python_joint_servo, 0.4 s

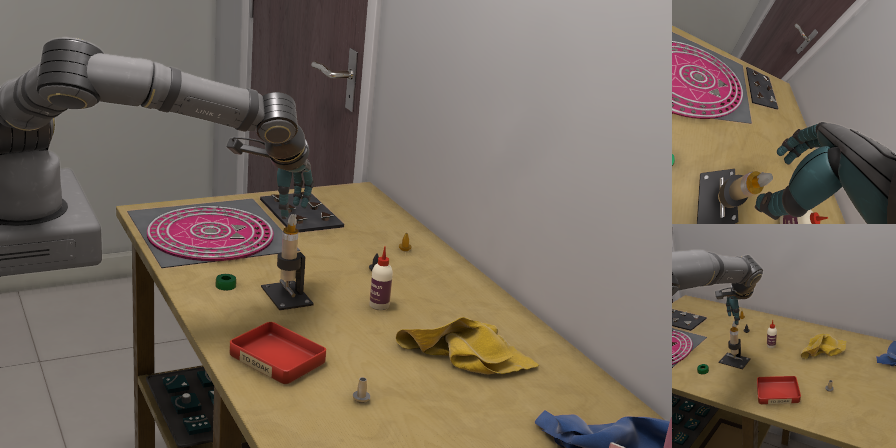R joints 84 57 71 92 -22 50 -62, 487 -182 975, 0 0 -100, 74 67 0, 48, tips 13 9 105, 20 69 105, 5 70 105. Torso joints 579. Base. Camera -109 -1623 1618, 39 83 -39, 91 -40 7
arm.servo_j([1.461, 0.986, 1.239, 1.604, -0.384, 0.880, -1.076])
arm.gripper.move(0.048)
arm.move_thumb(0.013, 0.009, 0.105)
arm.move_index(0.020, 0.069, 0.105)
arm.move_middle(0.005, 0.070, 0.105)
torso.move(0.579)
base.move(0.000, 0.000, 0.000)

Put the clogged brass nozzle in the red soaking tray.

arm.servo_j([1.444, 1.023, 1.199, 1.620, -0.405, 0.830, -1.090])
arm.gripper.move(0.031)
arm.move_thumb(0.013, 0.017, 0.105)
arm.move_index(0.020, 0.060, 0.105)
arm.move_middle(0.005, 0.060, 0.105)
